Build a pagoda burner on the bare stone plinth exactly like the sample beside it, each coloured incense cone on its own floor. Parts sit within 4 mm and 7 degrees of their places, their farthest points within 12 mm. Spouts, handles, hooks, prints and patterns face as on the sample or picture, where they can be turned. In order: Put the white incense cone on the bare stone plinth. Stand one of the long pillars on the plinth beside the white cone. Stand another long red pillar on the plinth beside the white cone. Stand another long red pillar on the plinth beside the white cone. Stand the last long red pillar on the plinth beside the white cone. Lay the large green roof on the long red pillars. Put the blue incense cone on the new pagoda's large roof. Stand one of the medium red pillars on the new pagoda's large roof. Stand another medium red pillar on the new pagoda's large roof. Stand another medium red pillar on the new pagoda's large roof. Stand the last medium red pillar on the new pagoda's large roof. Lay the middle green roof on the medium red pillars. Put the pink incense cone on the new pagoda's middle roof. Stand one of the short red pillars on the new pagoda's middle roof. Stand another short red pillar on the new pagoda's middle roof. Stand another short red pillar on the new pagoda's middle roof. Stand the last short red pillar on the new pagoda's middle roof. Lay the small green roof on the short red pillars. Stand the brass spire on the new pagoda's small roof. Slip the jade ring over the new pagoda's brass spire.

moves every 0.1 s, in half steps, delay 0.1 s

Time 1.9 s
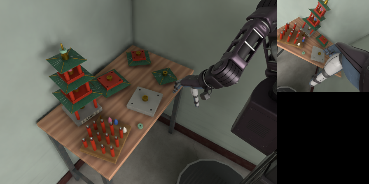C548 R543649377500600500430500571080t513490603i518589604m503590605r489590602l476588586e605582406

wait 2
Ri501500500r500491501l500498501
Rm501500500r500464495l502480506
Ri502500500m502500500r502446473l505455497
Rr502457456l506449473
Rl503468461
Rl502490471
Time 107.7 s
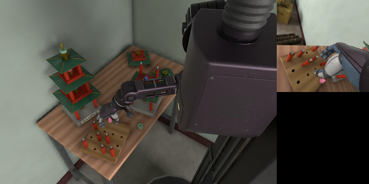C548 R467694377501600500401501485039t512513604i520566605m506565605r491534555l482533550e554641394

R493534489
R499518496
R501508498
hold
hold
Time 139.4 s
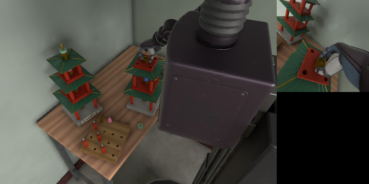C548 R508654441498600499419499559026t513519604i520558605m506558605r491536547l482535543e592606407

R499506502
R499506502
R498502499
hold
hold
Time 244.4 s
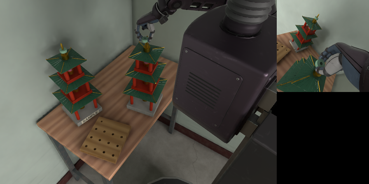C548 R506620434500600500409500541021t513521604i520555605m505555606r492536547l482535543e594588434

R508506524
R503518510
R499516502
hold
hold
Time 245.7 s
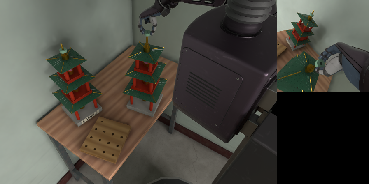C548 R509619440500600500409500542021t513521604i520554605m505555605r492536547l482535543e596586434

R499512504501500504500
R499512504t499507498
R499510502
R499510497
R497510497
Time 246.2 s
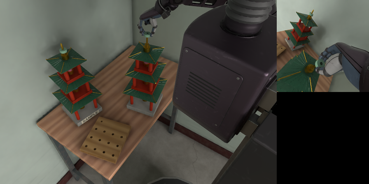C548 R508622441498600500409498542021t513521604i520554605m505555605r492536547l482535543e597587433

hold
R499502497
hold
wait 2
R499510497
R499520496
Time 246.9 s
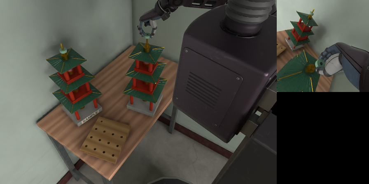C548 R508623441498600500409498542021t513521604i520554605m505555605r492536547l482535543e597587433

R499530496
R499532497
R498530499
R499524497
R499516497
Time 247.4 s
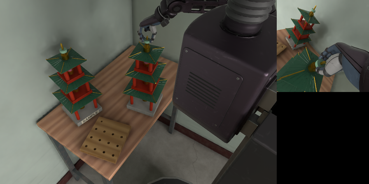C548 R508630441498600500409498542021t513521604i520554605m505555605r492536547l482535543e597589432

R499510497
R499504497
hold
R499502497
Rt500508499i499498499m500495498
Rt501509498i499497499m500494498
Rt500505499i500499499m500497499
Rt500500499i501500500m500500501
Rt500498500i500502500m500502500
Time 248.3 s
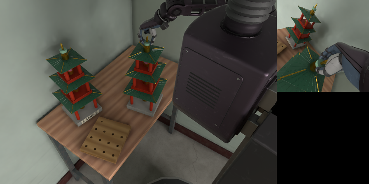C548 R508632441498600500409498542021t513521604i520554605m505555605r492536547l482535543e598590432

Rt500496500i500505501m500504500
Rt500489500i500512500m500513499r500500501l500500501
Rt500488500i500514500m500514499r500500503l501498502
Rt500492500i500510500m500510500r500499503l500498504
Rr500498505l500499503
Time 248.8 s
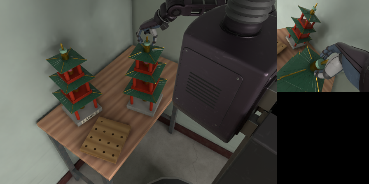C548 R508632441498600500409498542045t512510604i520567605m505568605r492536549l482534544e598590432

Rr500499503l500500502
Rr500500503l500500503
Rr500500502
hold
R499496497r500500501l500500501
R499490497r500500501
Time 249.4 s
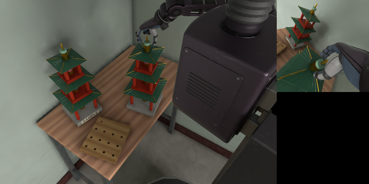C548 R508632441498600500409498542049t512508604i520570605m505570605r492534554l482533549e598590432

R499476497l501500501
R499462497r500499501
R496454492500498500500
R492452482500494500500
R499460468500488500500
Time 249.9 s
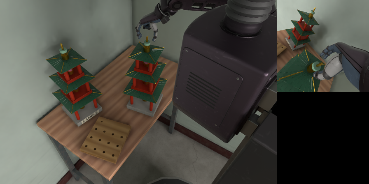C548 R508625441498600501409498541049t512508604i520570605m505570605r492534555l482533550e597588433

R518470451500482500500
R542484443500478500500
R558494438500476500500
R560504445500478500500
R549514454500482500500
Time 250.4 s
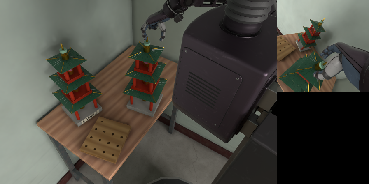C548 R516620429498600501403498526049t512508604i520570605m505570605r492534555l482533550e604583431

R531518467500488500500
R514514479498492499500
R503508491
hold
hold
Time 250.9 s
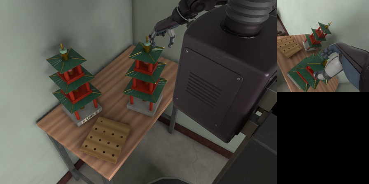C548 R522623423498600500402498518049t512508604i520570605m505570605r492534555l482533550e612578427

R499500497
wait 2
B496493500
B489482500
B481468500
B475459500
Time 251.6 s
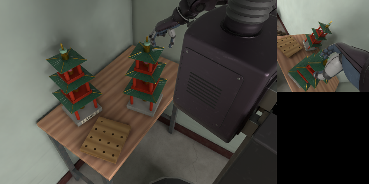C548 R524623424499600500402499518049t512508604i520570605m505570605r492534555l482533550e616578427

B471453500
B471453500
B474457499
B479465499
B486476500
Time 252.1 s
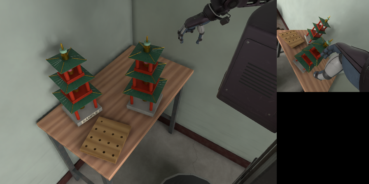C548 R553623430498600500402498518049t512508604i520570605m505570605r492534555l482533550e642578433

B493489500
hold
hold
hold
hold
